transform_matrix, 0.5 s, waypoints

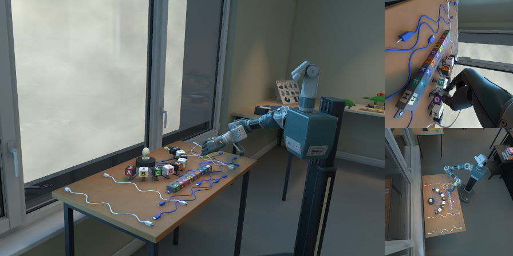R 493 -216 107, 39 -67 -63, 86 51 -1, 2, tips 18 34 125, 16 57 126, 6 45 62, -10 43 56, -22 42 51. Base. Camera 1023 1411 714, -26 -93 -26, -97 25 7
matrix: -0.330 0.858 0.393 0.493 0.532 0.514 -0.673 -0.216 -0.780 -0.013 -0.626 0.107; gripper: 0.002; thumb: 0.018 0.034 0.125; index: 0.016 0.057 0.126; middle: 0.006 0.045 0.062; ring: -0.010 0.043 0.056; little: -0.022 0.042 0.051
base: 0.000 0.000 0.000

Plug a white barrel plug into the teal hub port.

matrix: -0.291 0.837 0.464 0.495 0.424 0.548 -0.721 -0.213 -0.857 -0.013 -0.514 0.074; gripper: 0.000; thumb: 0.018 0.044 0.121; index: 0.018 0.046 0.122; middle: 0.006 0.045 0.063; ring: -0.010 0.044 0.055
